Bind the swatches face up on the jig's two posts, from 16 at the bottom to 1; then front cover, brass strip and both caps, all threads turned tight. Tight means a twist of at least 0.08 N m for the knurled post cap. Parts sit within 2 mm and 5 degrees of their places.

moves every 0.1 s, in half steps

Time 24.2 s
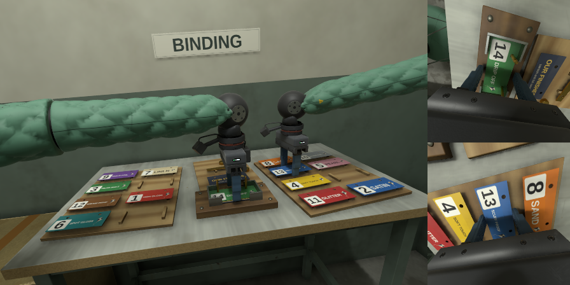C517 R556578404499600500477500597055e673496364 L506573370500600500488500599070e396512308

R484458487 L495448498e501480497
R471450477502502499500 L486438497e497480493
R451444464502504499500 L456446498e477486475
R434444453500504500500 L425462500e459496458
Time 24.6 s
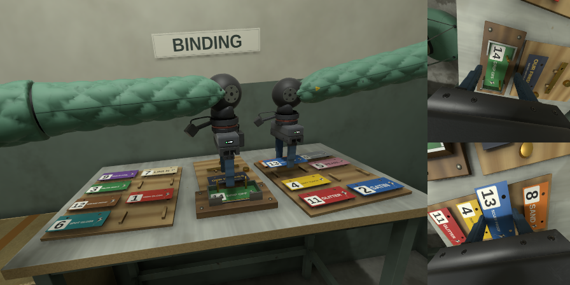C517 R548568398499600501479499598055e670490365 L500562370500600500488500599069e394506305

R419454442499504498500 L399482502e448506445
R411464439499504498500 L396494503500502500500
R411478439500504500500 L397502502
R413492438499506503500e415478530 L401506501
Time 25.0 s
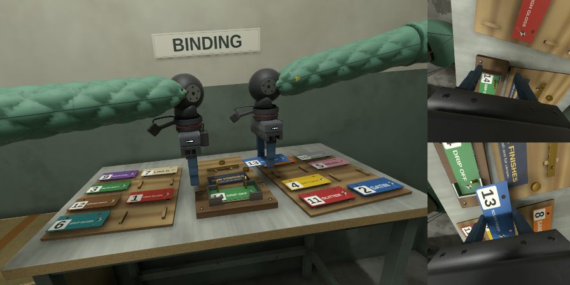C517 R532562387501600501482499598055e655483370 L481561371500600500489500599069e382508292

R412498436e408478528 L401508501
R412500436500504500500e401478527 L399510502500502500500
R421504443500504500500e408488524 L399512502
R434504453500504500500e424494520 L399512502
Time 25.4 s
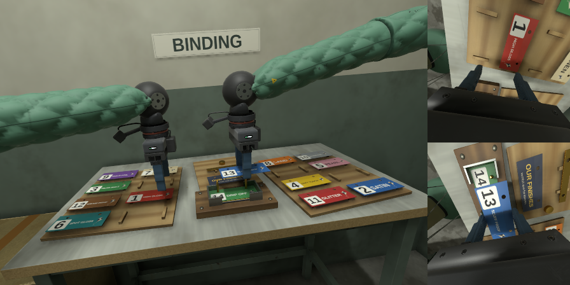C517 R512563374500600501486500599055e636477374 L457564372500600500490500600069e373512280

R454504467498504501500e444502516 L399512502
R471504477499504503500e459502510 L400510503
R483502485501504502500e473504509 L400510503501502502500
R493498492 L404510502
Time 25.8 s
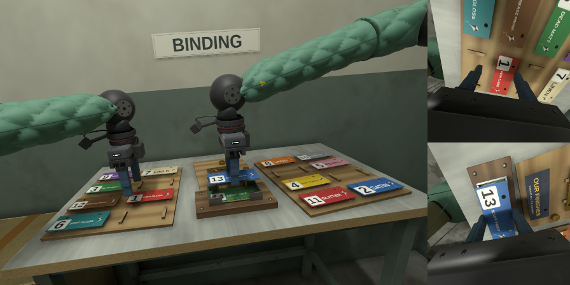C517 R505564369500600500488500599055e628475376 L435567372500600500491500600069e367515268

R499498496 L402512503
L405512504e485514469
L413510503e490508476
L425506502500502500500e492508480
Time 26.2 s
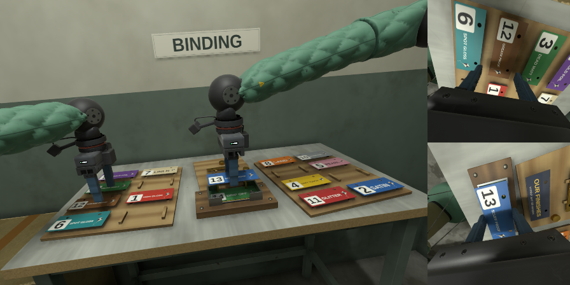C517 R505564369500600500488500599055e627476376 L415571373500600500491500600069e363517259

L446504500
L461500500
L480500499
L492498501
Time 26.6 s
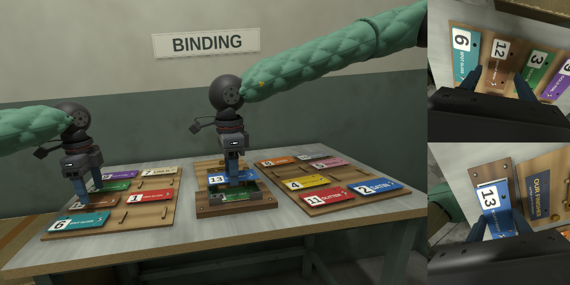C517 R505564369500600500488500599055e627476376 L407572374500600500492500600069e361518256

L498498501
L502496499
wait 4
R504498500 L504496500
R506498500 L506496500
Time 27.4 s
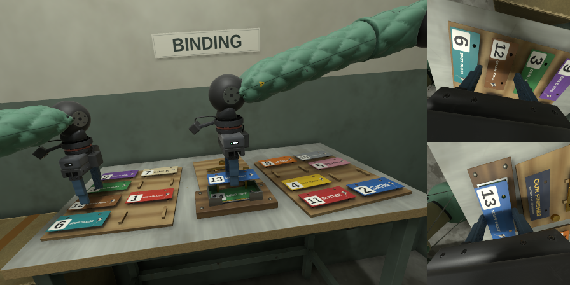C517 R505564369500600500488500599055e628476376 L407572374500600500492500600069e361518256

R506498500 L506496500
hold
hold
hold
R499504498 L502502499
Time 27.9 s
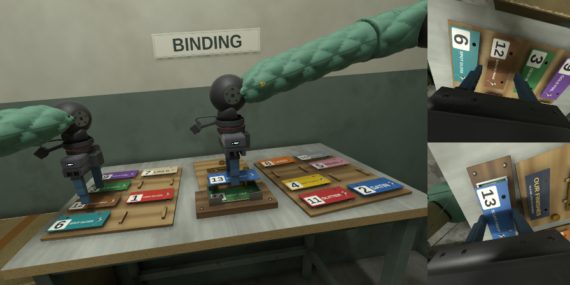C517 R506564369500600500488500599055e628476376 L408572374500600500492500600069e361518256

R499508498 L504506499
R500514500 L504510499
R502514499 L504510499
R504518499e487512510 L504510499
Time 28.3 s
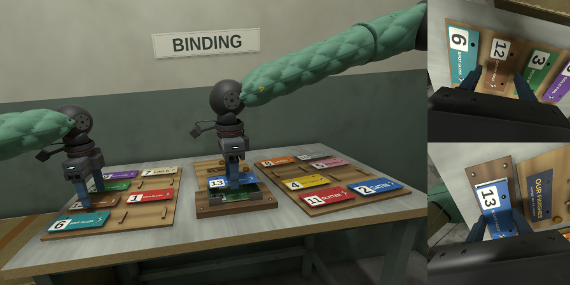C517 R505567369500600500488500599055e627477377 L408574374500600500492500600069e361519256

R503522497e485512510 L504508499
R501524497 L502508499
R502522499 L502510499
R503518501 L502510499
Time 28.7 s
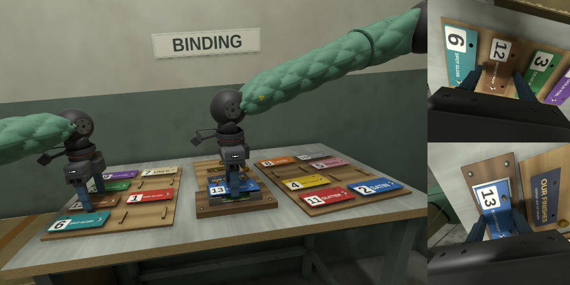C517 R505572369500600500488500599055e626479378 L408576374500600500492500600069e361520256

R502514499 L504510499
R502508499 L504506499
R502502499 L502504499
R502500499
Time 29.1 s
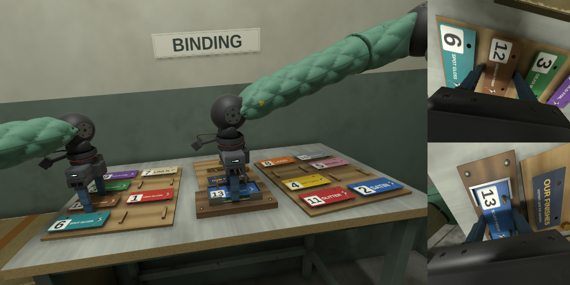C517 R505575369500600500488500599055e626480379 L408579374500600500492500600069e361521256

hold
R502498499500500500510 L502496499501500502483
hold
hold
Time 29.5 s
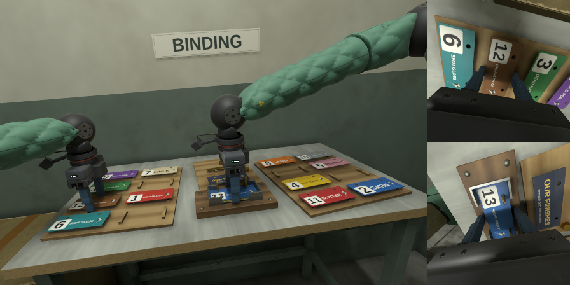C517 R505575369500600500488500599065e625480379 L408579374500600500492500600055e361521256

hold
R504494499 L504494499
R504484499 L504484499
R504468499500500500504 L508472499
R506450498 L527462498
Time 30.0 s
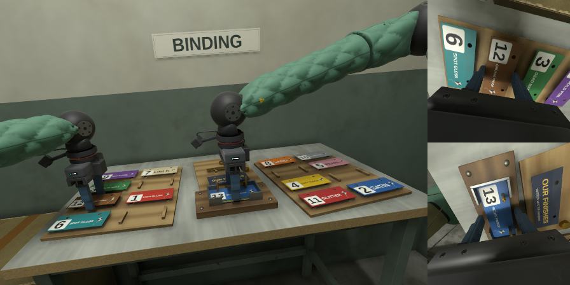C517 R506572369500600500488500599069e626479378 L408577374500600500492500600055e361520256

R516438496e514480488 L548460496
R543446494e543486485 L574464496
R572466492500498500500e569500483 L593470495500498500500
R589484492500496500500e583512482 L606474496
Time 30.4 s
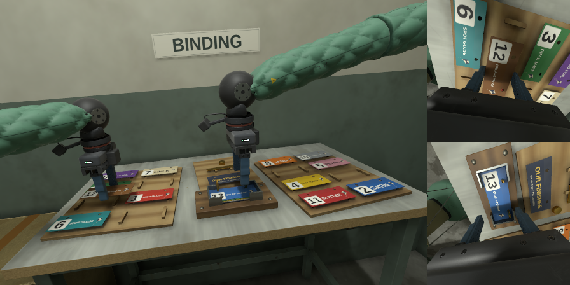C517 R514562368500600501488499599069e636475374 L422570373499600500492500600055e364517262

R594494492500496500500e586518478 L610474495
R593502491500496500500e588526478 L610476495499500498500
R591510490500496500500e585532477 L607476494
R589516490499494498500e583534475 L607476494
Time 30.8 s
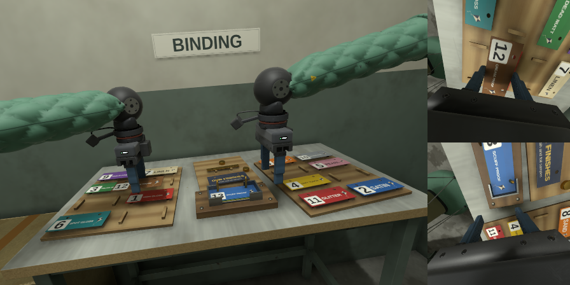C517 R533563367499600501485499599069e656480368 L445565372500600500491500600055e369514272

R591522491499494498500e584542473 L612476494500498500500e539484566
R589522490500496500500e581544470 L608480495e541484565
R589524490500496500500e581546465 L610484495e544488566
R580522490500496500500e573544467 L607490494e548494565
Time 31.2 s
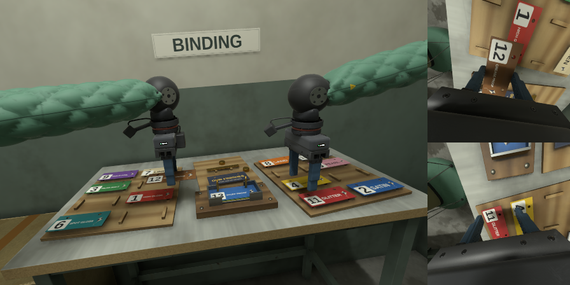C517 R550567365499600501482499598069e676488360 L466562372499600500490500599055e377509285

R570520491499496498500e565542468 L607496494e552496570
R553514494499496498500e544532476 L607500494499498498500e554498569
R535508495499496498500 L605504492e558500569
R520502496 L594504492e555500562
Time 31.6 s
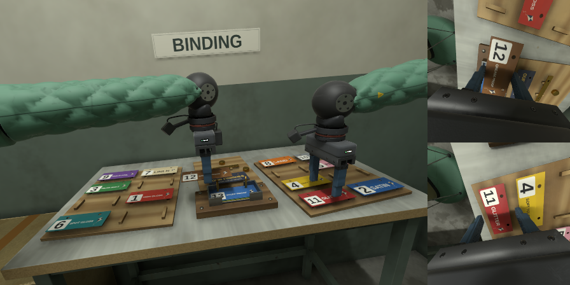C517 R564571364500600500478500598069e688495353 L489561371500600500489500599055e388507299

R509500496502498499500 L576504495
R503498497 L554504495502498499500
L539504495
L522500496
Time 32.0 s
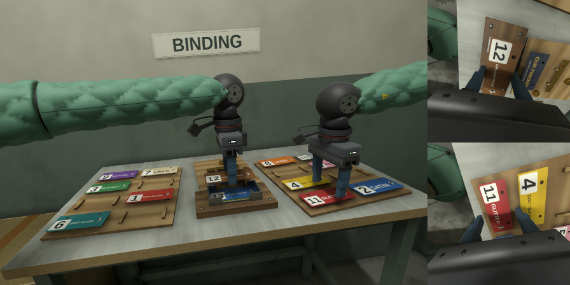C517 R566572364500600501477499597069e689496352 L504563370500600500488500599055e396507306

L510498498
L504498499
hold
hold
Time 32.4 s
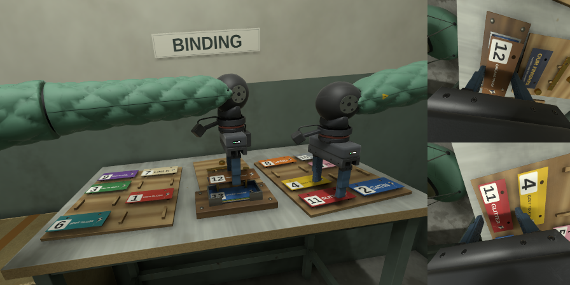C517 R566572364500600501477499597069e689496352 L507563370500600500488500599055e397507307

hold
hold
hold
R497496497 L494498496
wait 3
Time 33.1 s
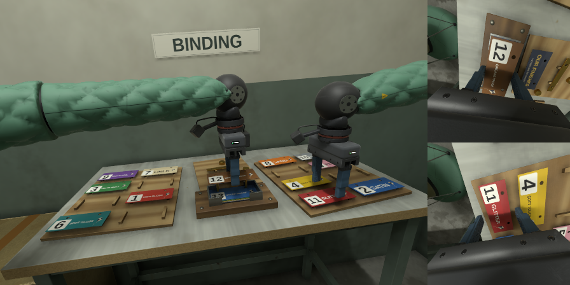C517 R566572364500600501477499597069e689496352 L506563370500600500488500599055e396507307

R499502496 L501502497
R499508496 L501508497
R499510496 L501514497
R499510498 L501516497
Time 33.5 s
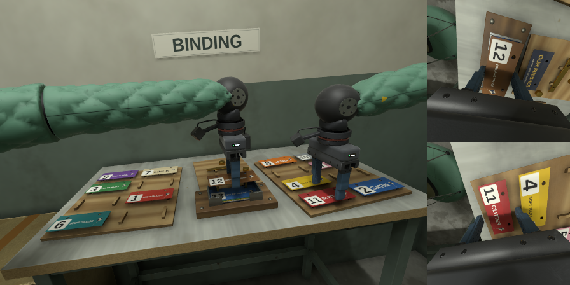C517 R565574364500600501477499597069e689497353 L506565370500600500488500599055e396508307

R499510498 L499516498
R499510496 L499518498
R499510496 L499520498
R499510498 L499520498e502514506
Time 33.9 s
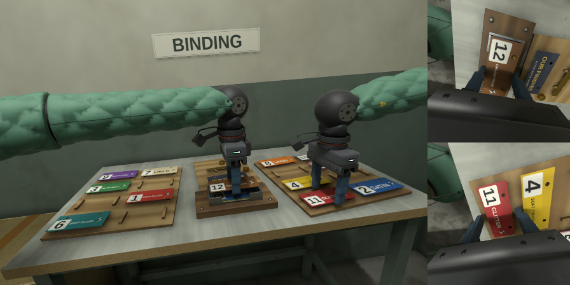C517 R565576363500600500477500597069e689498353 L506569370500600500488500599055e396511308

R499510498 L499518498e505512507
R499508498 L499514498e505512507
R499506498 L499508496
R499504498 L499502496
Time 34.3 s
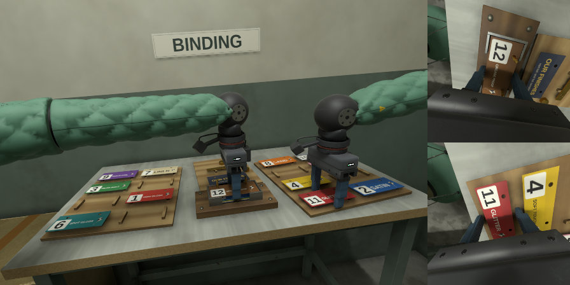C517 R565579364500600501477499597069e688498354 L506573370500600500488500599055e396512308

R499502496
L499498498
hold
R499496498500500500483 L499498498500500500510
hold
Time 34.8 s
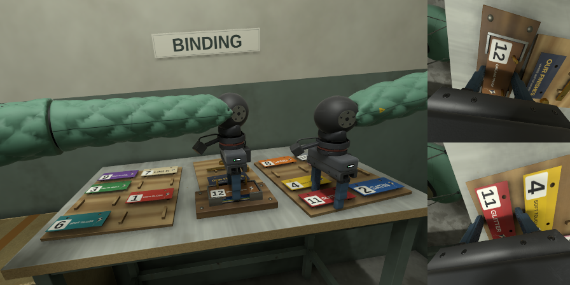C517 R565580363500600500477500597069e688499354 L506574370500600500488500599055e396512308

hold
R499498498
R499496498 L499494498
R499486498 L499484498
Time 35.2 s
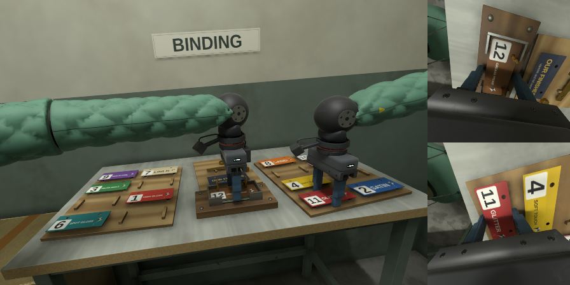C517 R565579364500600500477500597055e688499354 L506574370500600500488500599065e396512308

R495472498 L499468498500500500504
R480458499500502500500e478476511 L493450499
R461450500e459462521 L484440502
R438446501500502500500e438454533 L455450518
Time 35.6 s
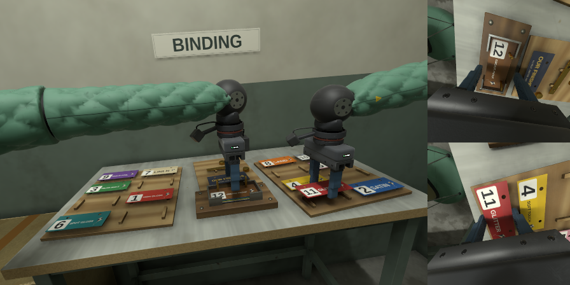C517 R561572364500600500478500598055e685494355 L505565370500600500488500599069e396508307

R418448505500504500500e416450544 L426468532
R404454508500506500500e401450548 L408484539
R400464508e396456548 L404496541
R397476507500504500500e392466548 L406500540500502500500
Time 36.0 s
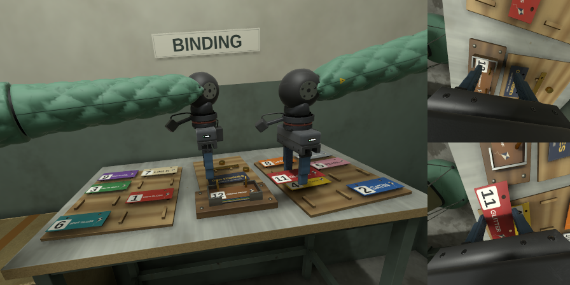C517 R545564366500600500481500598055e666482364 L490561377500600500488500599069e389508300

R395486508501504502500e387472545 L406500540
R393496506501504502500e383480542 L406506540
R395500506501504502500e385486540 L404508541
R409504504500506500500e397494533 L408510539
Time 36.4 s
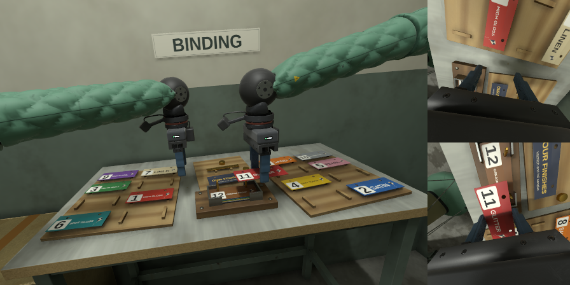C517 R520562368500600500484500599055e643476372 L468563387500600499489501599069e383510294

R422504505e412500527 L406510540503502501500
R443504503501504502500e437504519 L406512540
R462502502501504502500 L409508541
R478502500 L411508540
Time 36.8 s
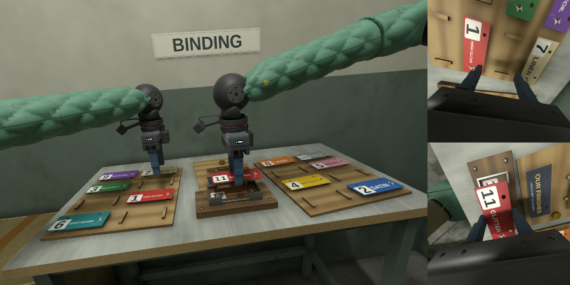C517 R507563369500600500488500599055e629475376 L447565397500600500490500600069e380513290

R489500500 L409510541e499516503
L408510544e502514506
L407508542500502500500e507514512
L411510540e510516515
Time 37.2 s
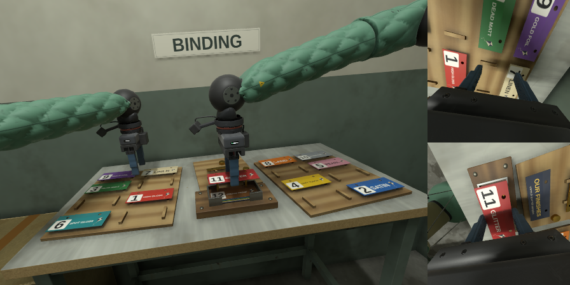C517 R505564369500600500488500599055e627475376 L428568406501600500491500600069e379515289

L411510540
L422508536
L432506529
L449504523
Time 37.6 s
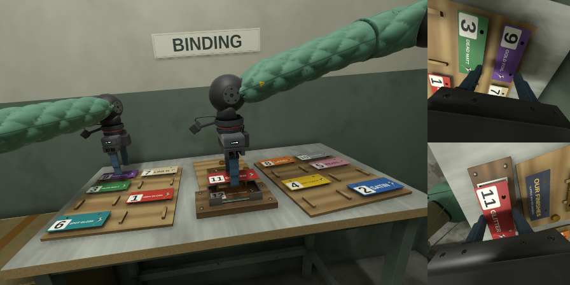C517 R505564369500600500488500599055e627475376 L410571414501600500491501600069e380517290

L467502515501502502500
L481498507
L493496503
L498496501
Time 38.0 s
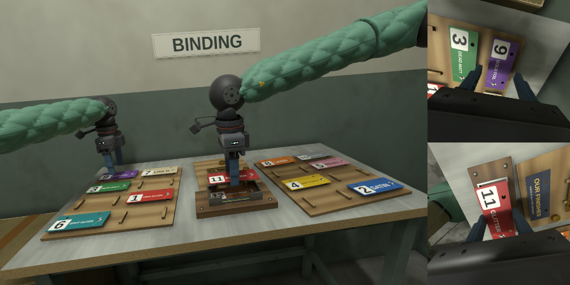C517 R505564369500600500488500599055e628475376 L405571416500600500492500600069e380518291

hold
hold
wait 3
R504498499 L506496498
hold
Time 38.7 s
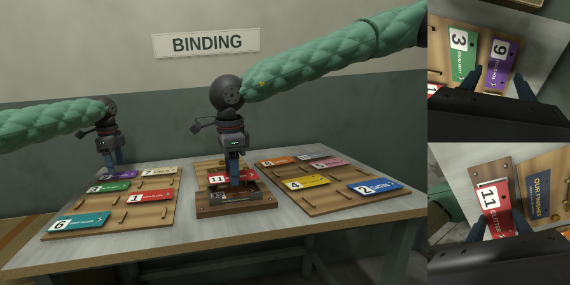C517 R506564369500600500488500599055e628475376 L405571416500600500492500600069e380518291

L504496499
L502496499
hold
R502498499
R502502499
R499508498
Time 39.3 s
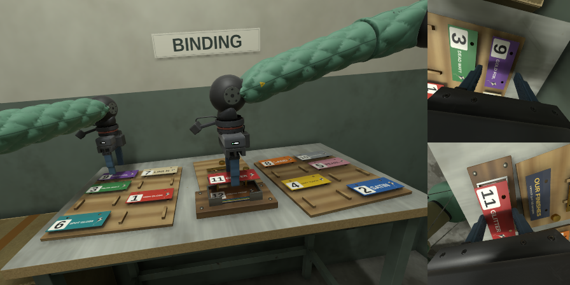C517 R506564369500600500488500599055e628476376 L405571416500600500492500600069e381518292

R499512498
R500514500
R502516499
R501518497
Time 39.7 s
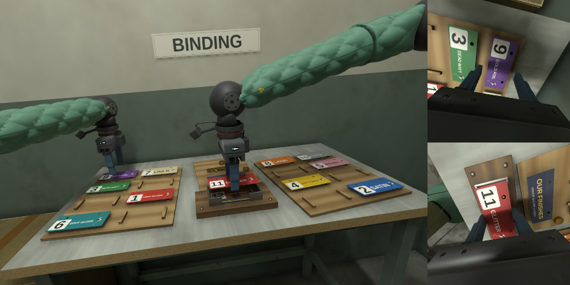C517 R505568369500600500488500599055e627477377 L405571416500600500492500600069e381518292

R501518497
R501518497e487512510
R502516499
R502514499
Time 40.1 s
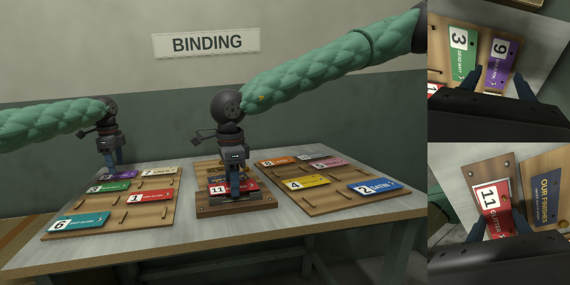C517 R505572369500600500488500599055e626478378 L405571417500600500492500600069e381518292

R502510499
R502502499500502500510
hold
hold
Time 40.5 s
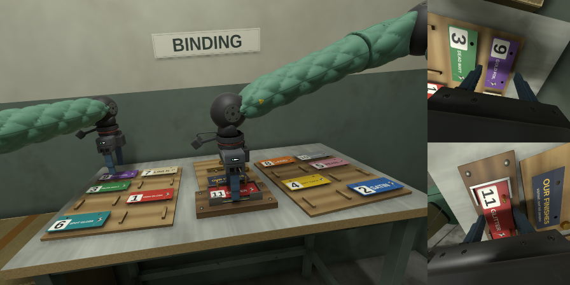C517 R505574369500600500489500599065e625479378 L405571416500600500492500600069e381518292

R501498497
R501496497
R502486499
R502470499500500500504
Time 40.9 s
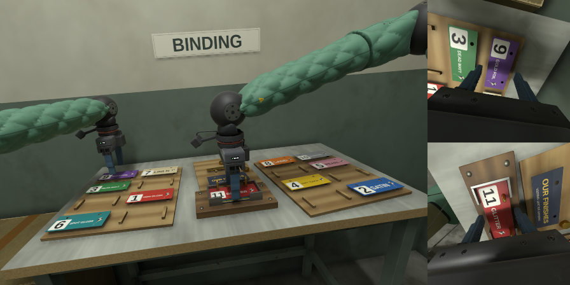C517 R505572369500600500489500599069e626479378 L405571417500600500492500600069e381518292

R507452501
R514442509
R539450527501498502500e543498489
R566470547e566508487
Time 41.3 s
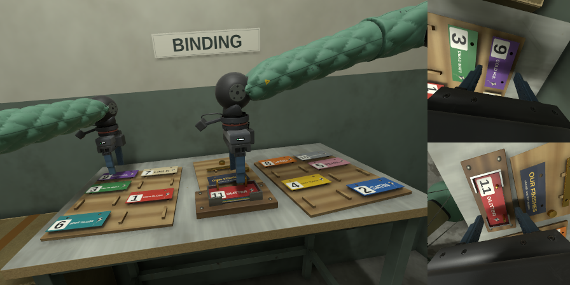C517 R511562374500600500488500599069e632476375 L405571416500600500492500600069e381518292

R583486557500498500500e576522487
R587494562e575530487
R585500563500498500500e573534488
R586504565500498500500e570536487
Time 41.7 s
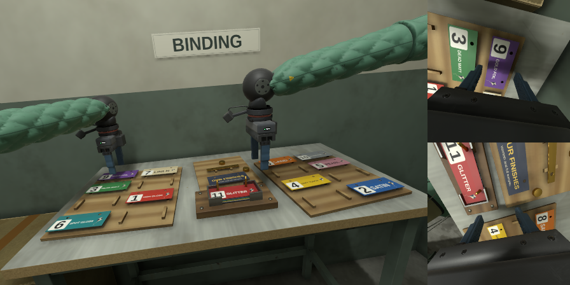C517 R527562385499600500487500599069e651480371 L405571417500600500492500600069e381518292

R585508561502496499500e563536485
R588510564e560534482
R585512563502498499500
R582512560500498500500
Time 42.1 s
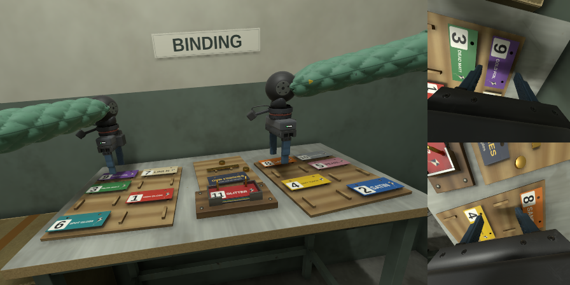C517 R547565400499600500485500599069e666487366 L405571417500600500492500600069e381518292

R585512561499498498500
R586512565499498498500e543528483
R585512563502496499500
R582510560
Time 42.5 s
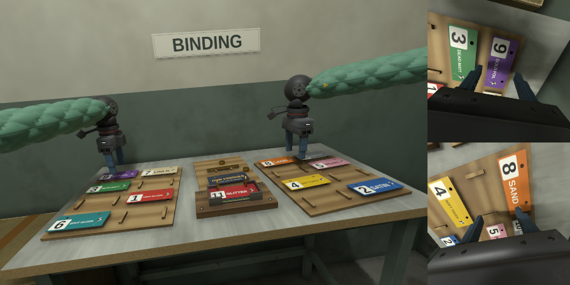C517 R566568414499600500482500598069e678494360 L405571417500600500492500600069e381518292

R582510560502498499500
R583512562500498500500e523522488
R575510554500496500500
R561506545
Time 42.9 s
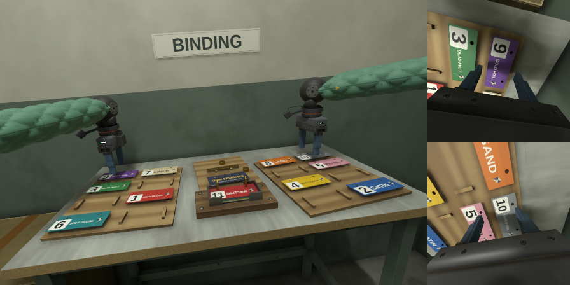C517 R582571427499600500480500598069e687499355 L405571417500600500492500600069e381518292

R545504532501498497500
R530502522501498497500
R518500512
R509498505
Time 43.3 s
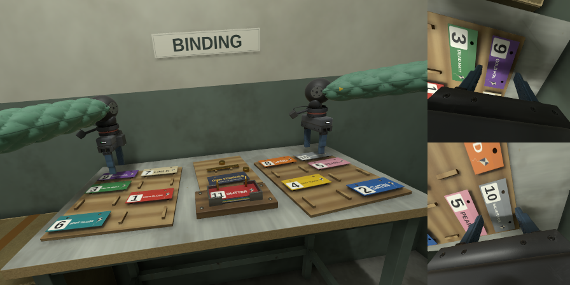C517 R589572431500600500479500598069e689502354 L405571417500600500492500600069e381518292

R504496500
hold
hold
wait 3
R497496497 L497498497
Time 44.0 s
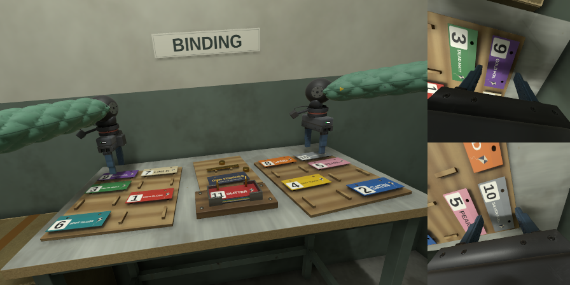C517 R589572432500600500479500598069e689502354 L405571417500600500492500600069e381518292

R495494498
hold
hold
hold
R497512497500498500500
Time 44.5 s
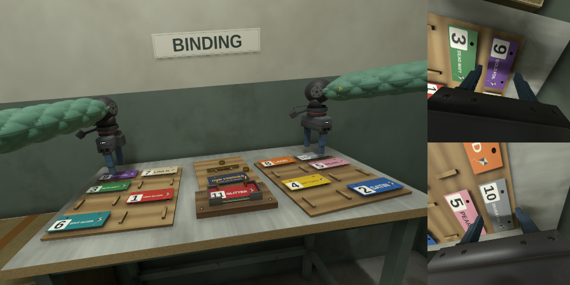C517 R588572432500600500479500598069e689502354 L405571417500600500492500600069e380518291

R495526498e483502516
R495530498
R497524499
R499516498500498500500
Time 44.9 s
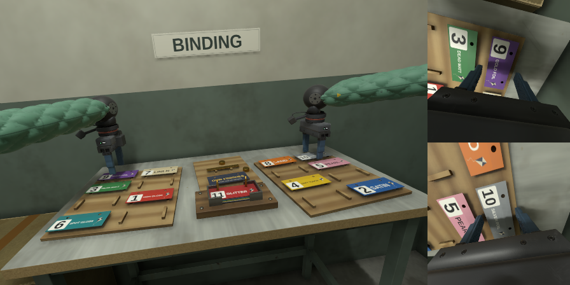C517 R588578432500600500478500598069e688503355 L405572417500600500492500600069e380518291

R501508497
R499502496
R499498496
hold
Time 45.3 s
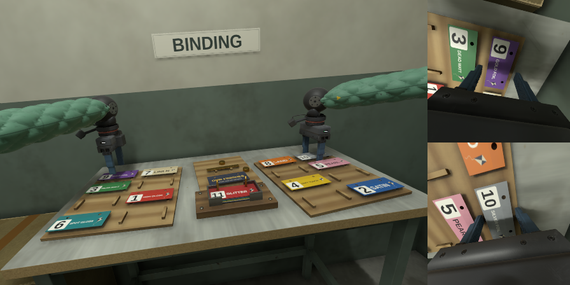C517 R588580432500600500477500597069e688503356 L405571417500600500492500600069e380518291

R499496498500500500483
hold
hold
hold
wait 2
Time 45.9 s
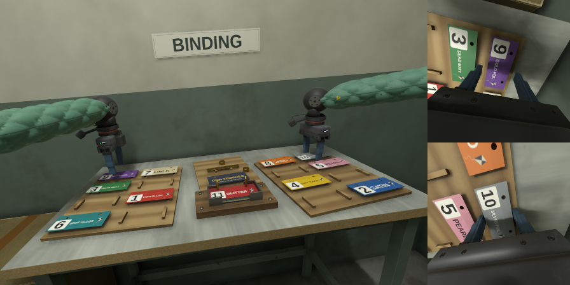C517 R588580432500600500477500597055e688504356 L405571417500600500492500600069e380518291

hold
hold
R499494498
R499482496
R495470493
